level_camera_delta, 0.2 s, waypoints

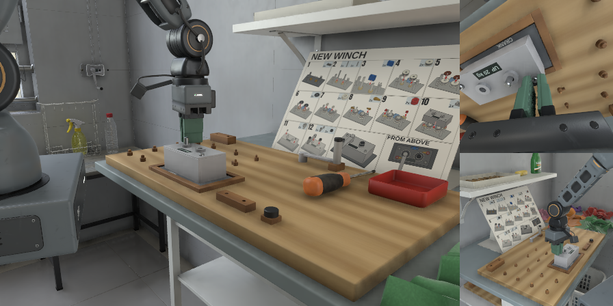R -79 133 693, -1 100 0, -40 0 92, 8. Camera 219, 0 24 97, 100 0 0

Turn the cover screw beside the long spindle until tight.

R503500495500556500492
